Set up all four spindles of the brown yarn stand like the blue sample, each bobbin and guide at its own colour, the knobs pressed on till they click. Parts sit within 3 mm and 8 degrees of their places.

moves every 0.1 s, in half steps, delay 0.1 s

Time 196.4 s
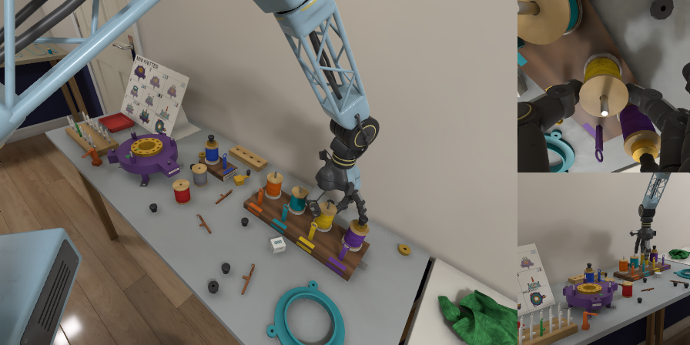C538 R562634381503600500597497525042t500466676i530596676m500531678r470601674e487480349

hold
R498500501t500505499m500493499
Rt500501500m500499500
R500502500t500499500m500501500
Rt500499500
Rt500499500m500501500
R500498500t500498500
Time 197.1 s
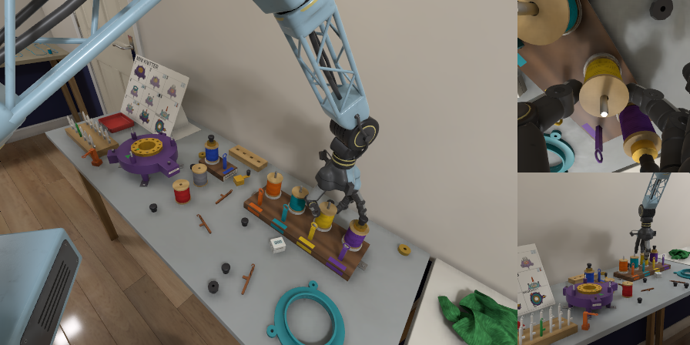C538 R562635381503600500597497525045t500465676i530596676m500533678r470601674e487480349

R500490500t500495500i500502499m500505500r500502499
R500480500t500491500i500515491m500509500r500512492
R497460499i500520488r500514491
R497444499i500520487r500514491
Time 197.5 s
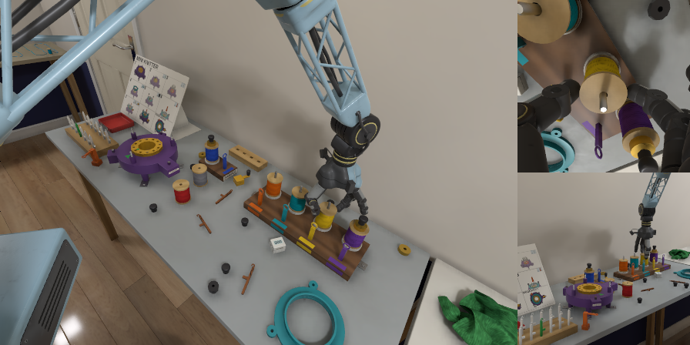C538 R562631381503600500597497525059t500458676i530607670m500540678r470609669e486478348

R499434498i500515490r500514490
R502436499i500511492r500510492
R500446500r500507494
R500456500i500503497
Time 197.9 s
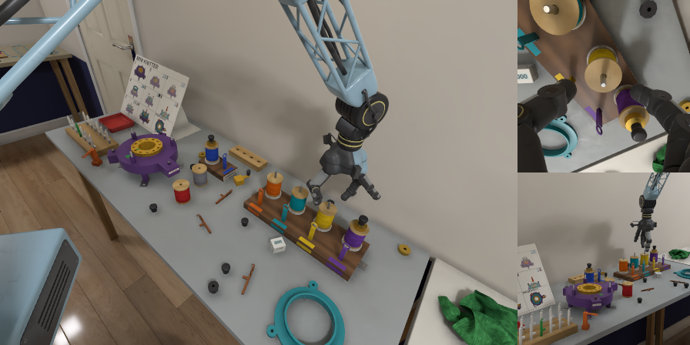C538 R562618381503600500597497525063t500456676i530623659m500542678r470623659e481471345

R500470500i500502498r500502498
R500482500i500503497
R500492500i500504496
Ri500504496r500502498
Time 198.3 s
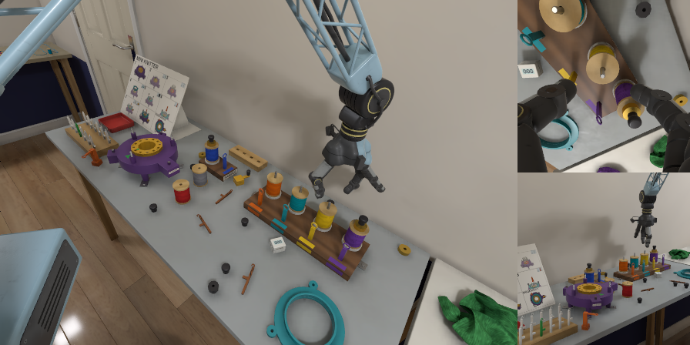C538 R562614381503600500597497525063t500456676i530622660m500542678r470623659e480469344

R500500500r500503497
hold
Rt500499500m500501500
Rt500492502m500508502
Rt500477505m500523504r500504496
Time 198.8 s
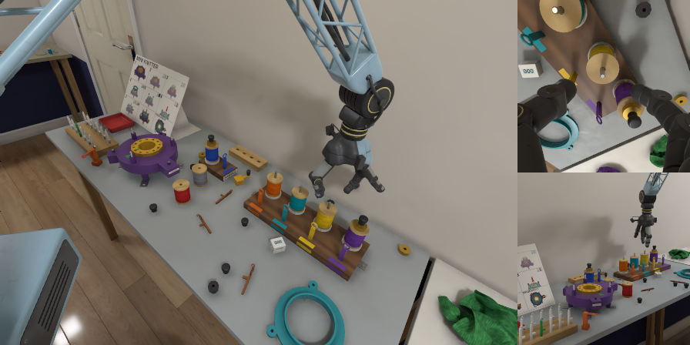C538 R562614381503600500597497525066t500455676i530622660m500544678r470622659e480468345

Rt500462503m500538502
Rt500459498m500539498
Rt500471496m500527496
hold
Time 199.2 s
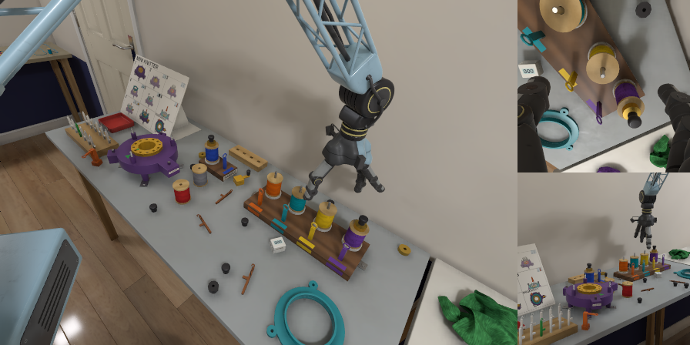C538 R562614381503600500597497525141t500418679i530622660m500582680r470622659e480468344

Rt500493497
hold
Rt500500499i500503497m500499500r500502498
R493500504500498500500t500504500m500495500
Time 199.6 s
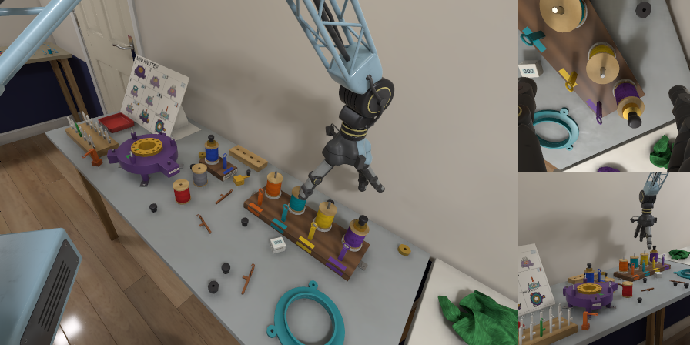C538 R562614381503600500597497525153t500409676i530622660m500590678r470622659e480468344

R488502510499496503500t500507500m500492500
R478506521498492504500t500510500m500490500r500503497
R469510529498490504500t500510499m500490499
R456512539496486505500t500509499m500490499
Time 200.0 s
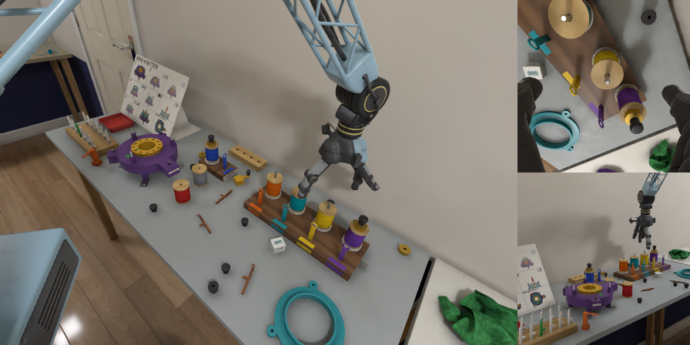C538 R558615385501600499596500529136t500419676i530621660m500578679r470621661e479469346

R451512543494484506500t500507499m500490499
R449514546494484506500t500506500m500489500
R449516546495484508500t500506500m500489500
R451514545495484508500t500507500m500489500
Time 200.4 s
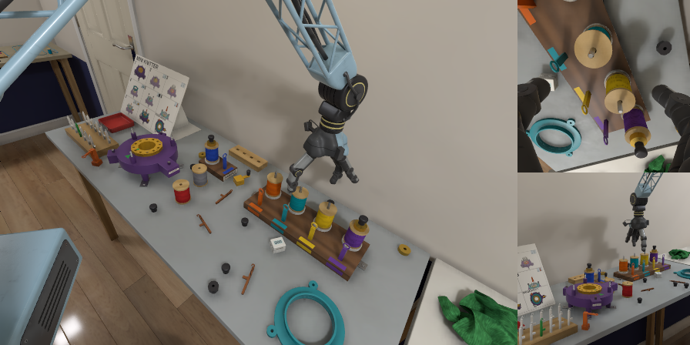C538 R549618393497600495592504538118t500426676i530621660m500567678r470621661e476471350

R451514545494484506500t500508500m500489500
R449516546496484505500t500509500m500488500
R446514546494484506500t500509500m500488500
R448514545494484506500t500509500m500488495
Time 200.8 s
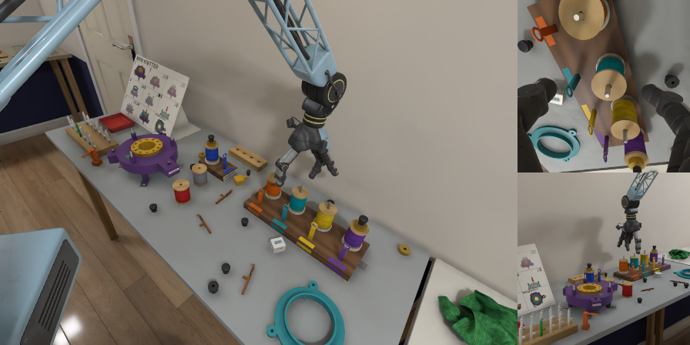C538 R537621403493599491586510550093t500435676i530621660m500551678r470621661e472475357

R449514546494484506500t500509500m500488490
R449516546494484506500t500509500m500489486
R450514548493484504500t500509500m500490487
R449514546493484504500t500509499m500496493
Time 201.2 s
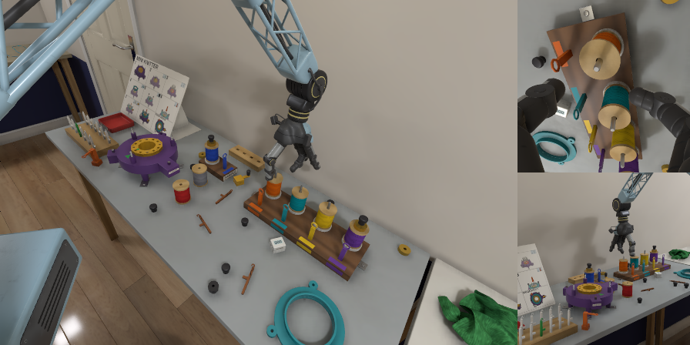C538 R528623411491599486580515558071t500444676i530621660m500537666r470621661e469478361

R450514544493484504500t500510495m500496496
R455512538496486505500t500511489
R462514533495488503500t500511485
R474516526497492502500t500510487
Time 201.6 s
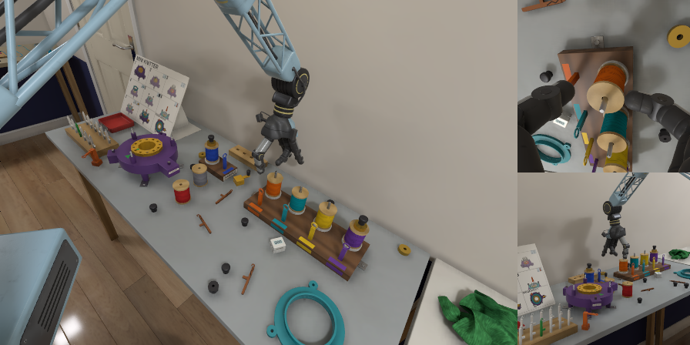C538 R518627420490598480573521566051t500458667i530621660m500532660r470621661e465484369

R481518519498494501500t500503493
R491516508t500501497
R495512503t500500498
R498506501t500502499
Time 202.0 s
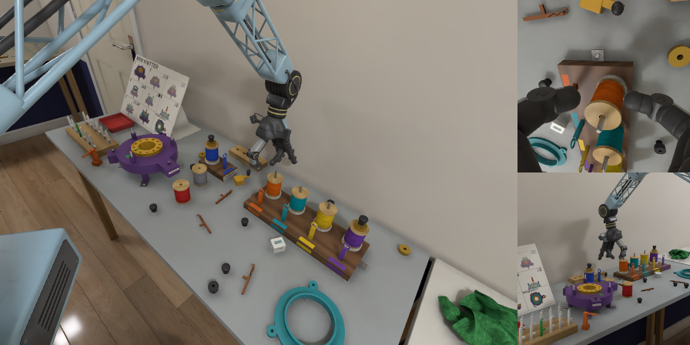C538 R515630423490597479571522567046t500463658i530621660m500532660r470621661e464487371

Rt500500502i500503497m500497499
Rt500504502i500501499m500491497r500501499
Rt500502500i500504496m500501500r500504496
R499500498498500501500m500503501r500505496
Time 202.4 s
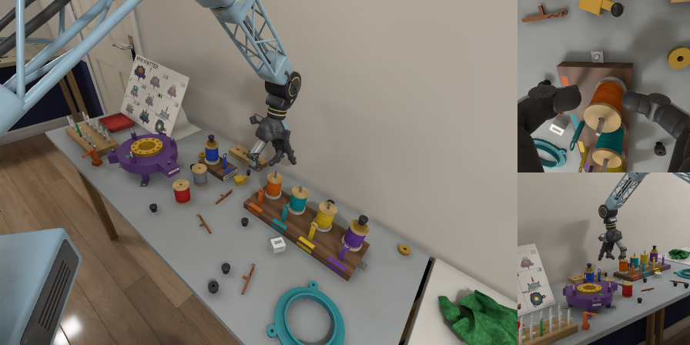C538 R515630423490597479571522567040t500465659i530620662m500528659r470620661e464487371

R500504496497500502500i500505496r500505496
R498512494490502504500r500505496
R495522489484502508500i500505496
R491532486476502510500
